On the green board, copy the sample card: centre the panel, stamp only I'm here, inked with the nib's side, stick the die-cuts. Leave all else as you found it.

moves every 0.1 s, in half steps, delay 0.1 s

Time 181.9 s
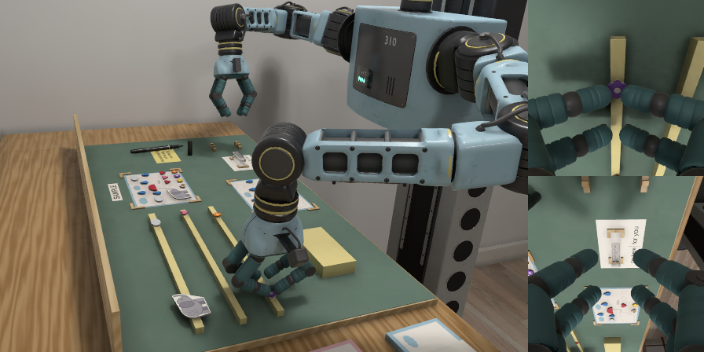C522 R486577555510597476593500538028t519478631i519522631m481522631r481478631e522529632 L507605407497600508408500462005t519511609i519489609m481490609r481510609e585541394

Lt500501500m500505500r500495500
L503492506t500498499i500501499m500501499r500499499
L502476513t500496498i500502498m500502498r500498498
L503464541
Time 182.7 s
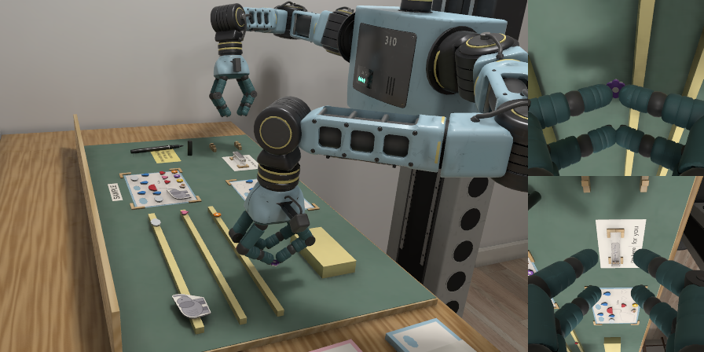C522 R486577555510597476593500538028t519478631i519522631m481522631r481478631e522529632 L509599425496600507408499462004t519510609i519490610m481494608r481507608e582541395

L511496654
L513498655e429516526
L513500655503498500500
L513500655
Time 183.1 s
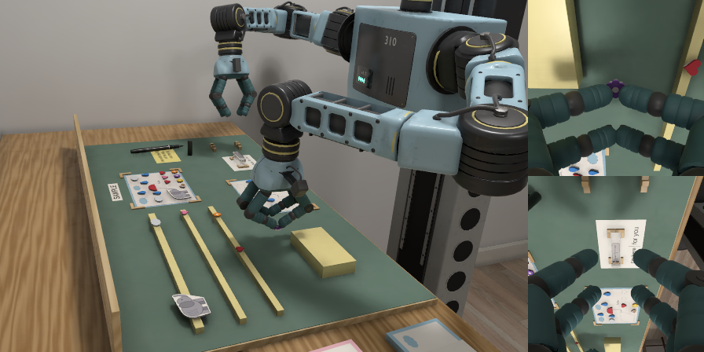C522 R486577555510597476593500538028t519478631i519522631m481522631r481478631e522529632 L510598448497600507408499462004t519510609i519490610m481494608r481507608e575544397

L513500655
L514500654
L513498652
L513500652
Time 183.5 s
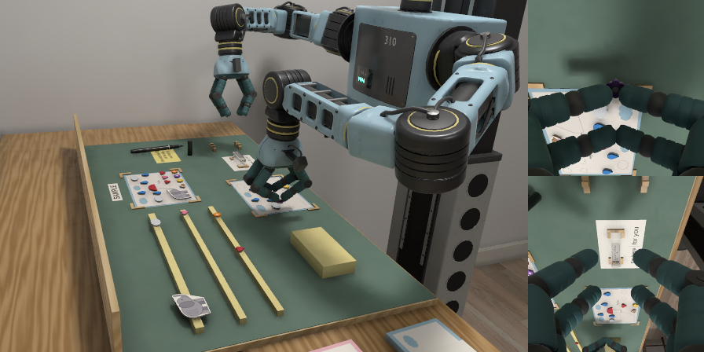C522 R486577555510597476593500538028t519478631i519522631m481522631r481478631e522529632 L512598475497600507408500461004t519510609i519490610m481494608r481507608e559547406

L513498652
L513508650
L512522647t500498499i500505496
L512536624
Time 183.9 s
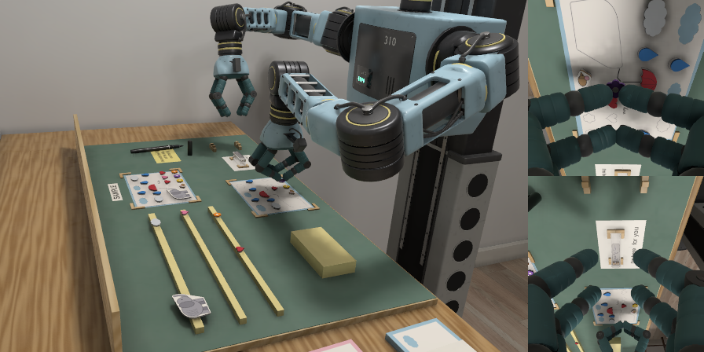C522 R486577555510597476593500538028t519478631i519522631m481522631r481478631e522529632 L514600505497600507408500461004t519510610i519490610m481494608r481507608e540552429

L508540590
L506534552
L503520523
hold
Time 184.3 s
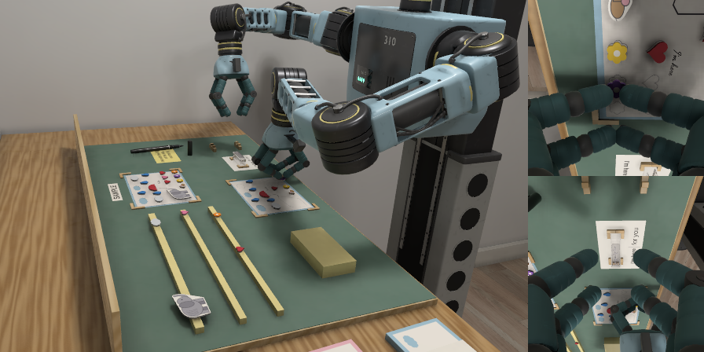C522 R486577555510597476593500538028t519478631i519522631m481522631r481478631e522529632 L515605517497600507408500461004t519510610i519490609m481494608r481507608e536555438

hold
hold
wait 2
L503500497
hold
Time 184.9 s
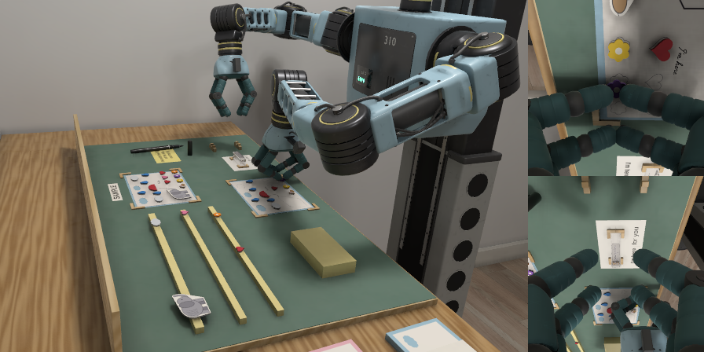C522 R486577555510597476593500538028t519478631i519522631m481522631r481478631e522529632 L515606517496600508408500461004t519510610i519490609m481494608r481507608e537556439

L503500497
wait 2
L501502499
L500506497
L500508497
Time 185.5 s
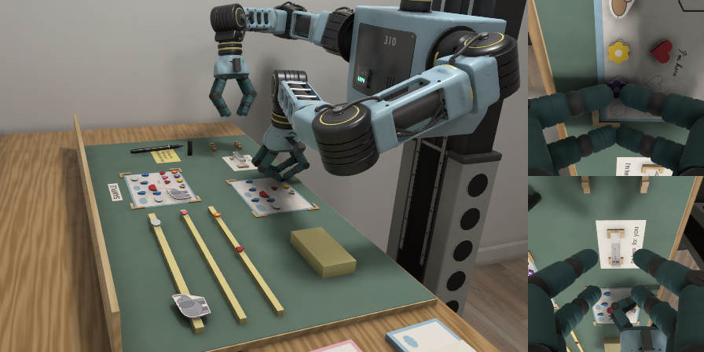C522 R486577555510597476593500538028t519478631i519522631m481522631r481478631e522529632 L515606517497600508408500461004t519510610i519490609m481494608r481507608e537556439

L501508499
L501506499
hold
hold
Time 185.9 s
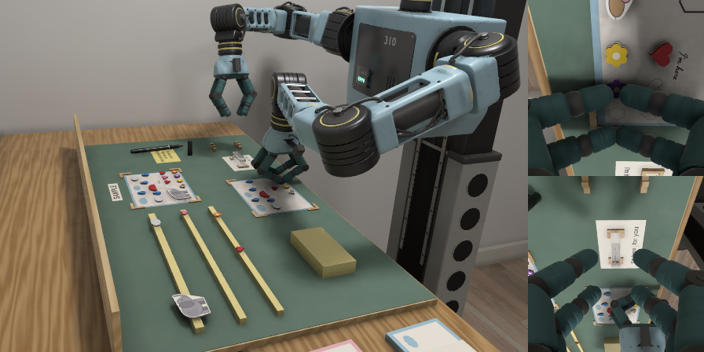C522 R486577555510597476593500538028t519478631i519522631m481522631r481478631e522529632 L514607517497600508408500461004t519510610i519490609m481494608r481507608e537556439

L501500499t500499499i500502498m500501499r500499499
L501498499t500500501i500501500m500499500r500499500
L501494499t500503500i500498500m500498500r500502500
L501488499t500505500i500496500m500496500r500505500
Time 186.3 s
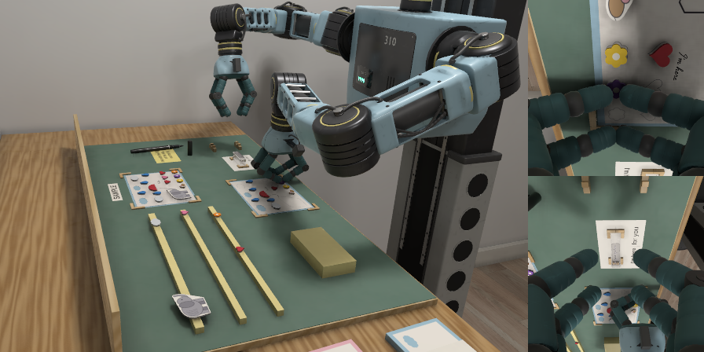C522 R486577555510597476593500538028t519478631i519522631m481522631r481478631e522529632 L514607517497600508408500461004t519510610i519490609m481493608r481507608e537556439

L493490496501500501500t500505500i500494500m500493500r500508500
L484494491504498501500t500503499i500496500
L486504492
L493510493
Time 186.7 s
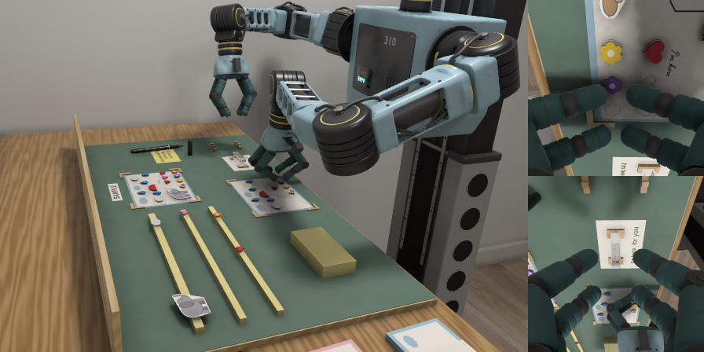C522 R486577555510597476593500538028t519478631i519522631m481522631r481478631e522529632 L513606516496600509408500461013t519515610i519486609m481488609r481513609e537555438

L500512497
hold
L501498499
L500488497i500499502
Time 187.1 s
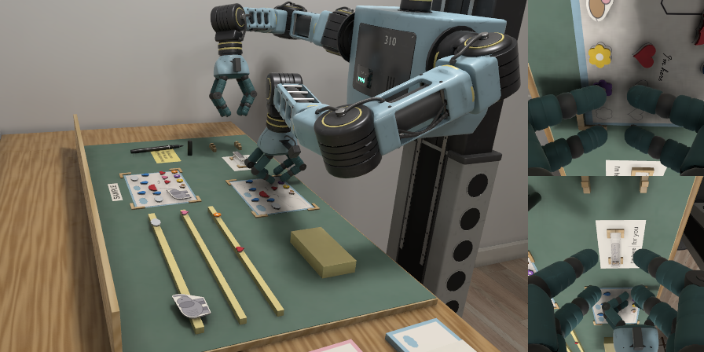C522 R486577555510597476593500538028t519478631i519522631m481522631r481478631e522529632 L512607515496599510408500460013t519515609i519486608m481486609r481515609e537556437

L491474489
L480462475
L450458445
L423458416497500500500
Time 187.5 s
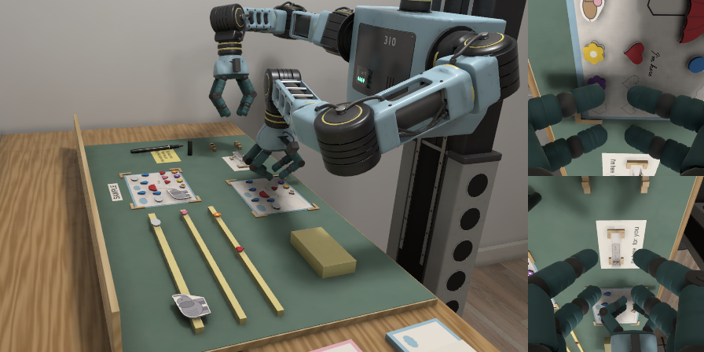C522 R486577555510597476593500538028t519478631i519522631m481522631r481478631e522529632 L510604514496599510408500460014t519515609i519485609m481486609r481515609e537554436

L402470394497502500500
L395482384497502500500
L392494381497502500500
L392498381496502499500
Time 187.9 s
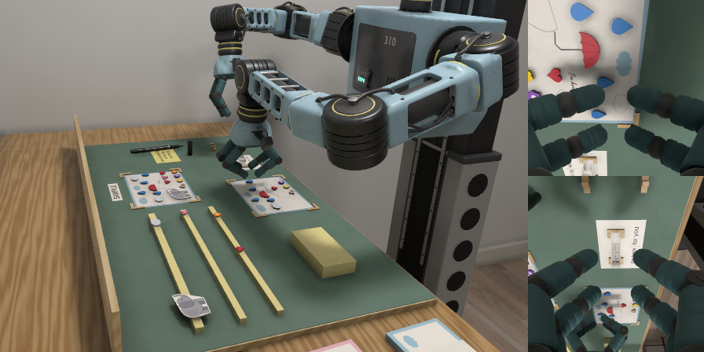C522 R486577555510597476593500538028t519478631i519522631m481522631r481478631e522529632 L492598495497600509408500461014t519515609i519485609m481486609r481515609e539548428

L391502380
L396506385496502502500
L415514406
L440518432497500503500
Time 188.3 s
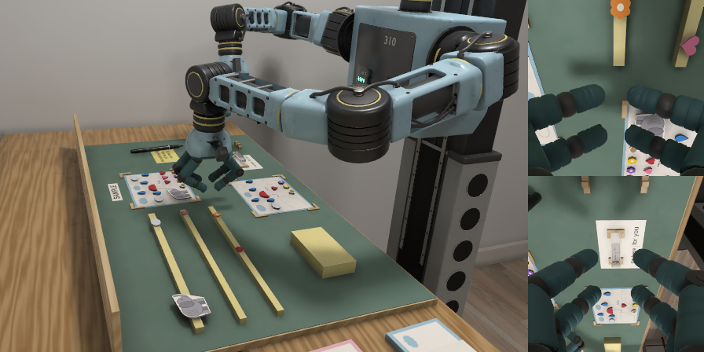C522 R486577555510597476593500538028t519478631i519522631m481522631r481478631e522529632 L476599477498600507407501462014t519515609i519485609m481486609r481515609e538545428

L469514463
hold
hold
L501500499
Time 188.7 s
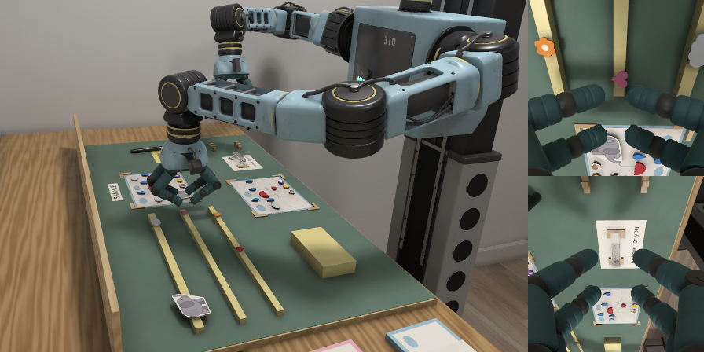C522 R486577555510597476593500538028t519478631i519522631m481522631r481478631e522529632 L468601469498600507407501462014t519515609i519485609m481486609r481515609e537545429

hold
hold
L501506499
L501514499
L501522499
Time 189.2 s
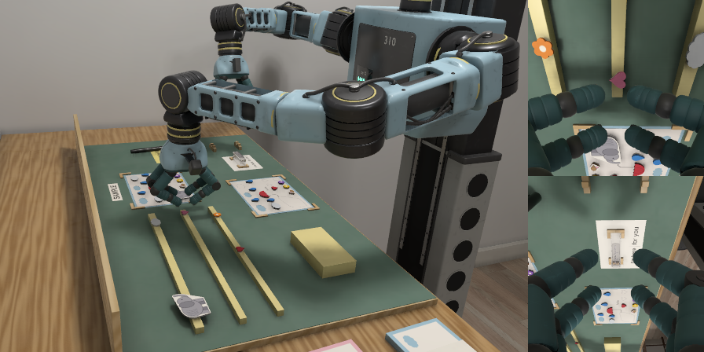C522 R486577555510597476593500538028t519478631i519522631m481522631r481478631e522529632 L467602468497600506407500462014t519515609i519485609m481486609r481515609e537545430

L500522500
L501516499
hold
hold
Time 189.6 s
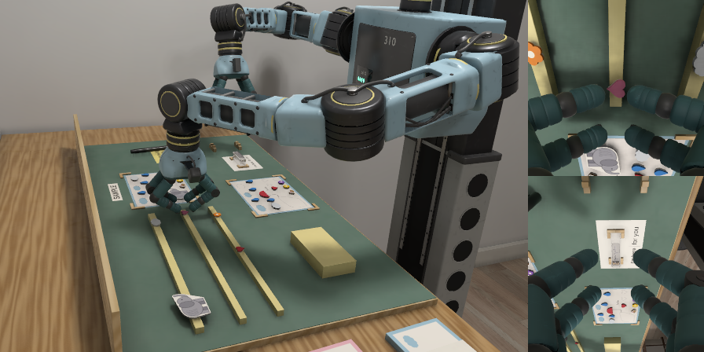C522 R486577555510597476593500538028t519478631i519522631m481522631r481478631e522529632 L467605468497600506407500462014t519515609i519485609m481486609r481515609e537546430

L503498500
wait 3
Lt500495500i500505499m500505500r500496500
hold
Lt500495500i500505499r500496500
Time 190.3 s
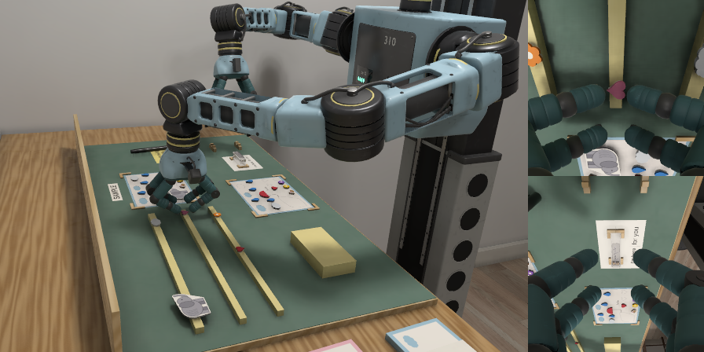C522 R486577555510597476593500538028t519478631i519522631m481522631r481478631e522529632 L467605468497600506407500462011t519513609i519486609m481487609r481514609e537546430

Lt500495500i500505500m500505500r500496500
Lt500495500i500504500m500505500r500496500
Lt500500501i500502501r500496501
Lt500500499i500500499m500504500r500496500
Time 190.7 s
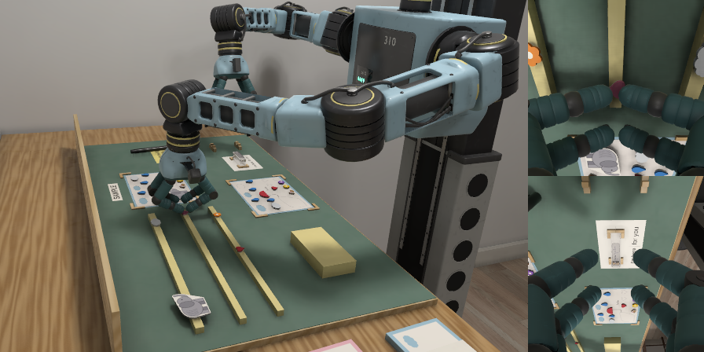C522 R486577555510597476593500538028t519478631i519522631m481522631r481478631e522529632 L467605468497600506407500462003t519509610i519490610m481493609r481509609e537546430

Lt500498499i500501499m500500501r500499500
Lt500497498i500503498m500502499r500499498
hold
L507492504
L514476511
